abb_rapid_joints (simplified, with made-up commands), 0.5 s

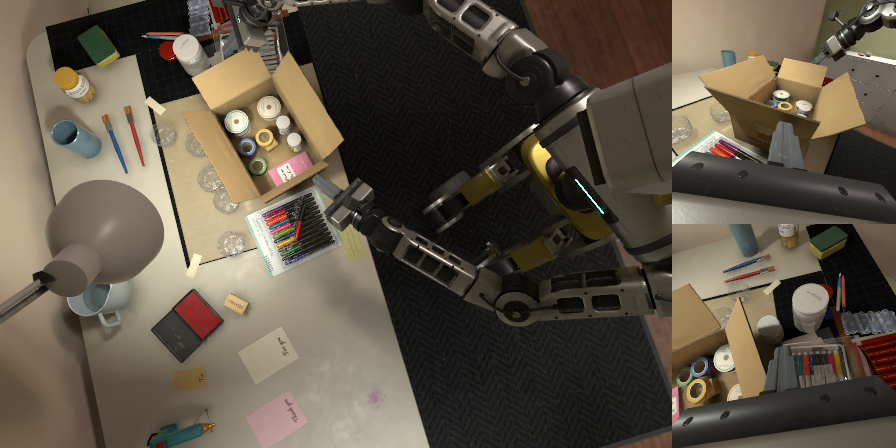R joints 39 81 -47 46 -72 43 -29, 438 -745 136, 61 -21 -77, -32 -95 0, 0. L joints 56 -20 -78 49 87 -16 135, 450 -348 142, 22 -93 -29, -98 -19 -10, 0. Torso joints 375. Camera 553 -128 1134, -8 -12 -99, -81 58 -1
T_ROB_R: MoveAbsJ [38.6,80.8,-46.6,46.0,-71.8,42.5,-28.5], v10, fine, tool0;
T_ROB_R: g_MoveTo 0.0;
T_ROB_L: MoveAbsJ [55.8,-19.7,-78.1,49.2,87.3,-16.0,135.2], v10, fine, tool0;
T_ROB_L: g_MoveTo 0.0;
Set_torso [374.9];

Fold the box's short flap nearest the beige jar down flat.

T_ROB_R: MoveAbsJ [34.1,89.1,-48.4,62.3,-68.6,38.9,-23.9], v150, fine, tool0;
T_ROB_R: g_MoveTo 0.1;
T_ROB_L: MoveAbsJ [56.2,-20.3,-77.8,48.5,87.4,-16.3,135.1], v10, fine, tool0;
